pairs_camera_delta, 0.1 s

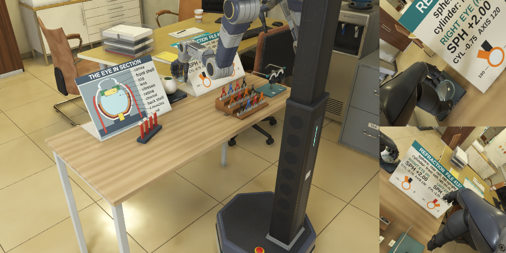R 345 -509 1848, 2 85 52, -76 -32 57, 96, tips 15 -12 123, 21 106 124, 4 106 125, -13 107 122, -28 104 102. L -36 -261 1890, 3 85 52, 41 46 -79, 48, tips 16 -17 124, 21 -80 125, 4 -79 125, -12 -73 122, -28 -75 110. Base. Camera 891, -2 -85 -52

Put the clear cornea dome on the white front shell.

R: rotation rx=+0.1 ry=+0.0 rz=+0.0 | L: position x=-41 y=-21 z=-1 rotation rx=+0.0 ry=-5.0 rz=-2.8 grip=-15 thumb thumb_x=+1 thumb_y=-13 thumb_z=-2 index index_x=+0 index_y=+9 index_z=-1 middle middle_x=+0 middle_y=+5 middle_z=-1 ring ring_x=+0 ring_y=+0 ring_z=+0 little little_x=+0 little_y=+0 little_z=+0 | base forward=+0 left=+0 turn_left=+0.0
